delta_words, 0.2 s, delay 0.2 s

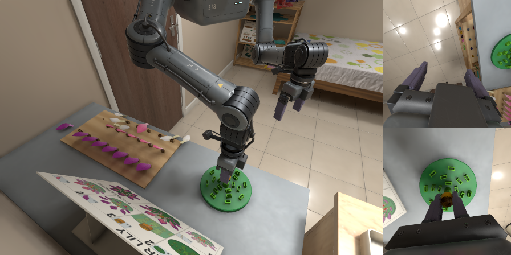R 107 538 356, -1 100 0, 50 0 87, 27. L 347 430 553, 0 100 0, -86 0 -51, 94. Base. Camera 1421, -1 67 74, 100 2 0

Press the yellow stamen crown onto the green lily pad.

R right 2 down 7 away 1 tipaway 0 close 5 L right 0 tipaway 0 B500500500
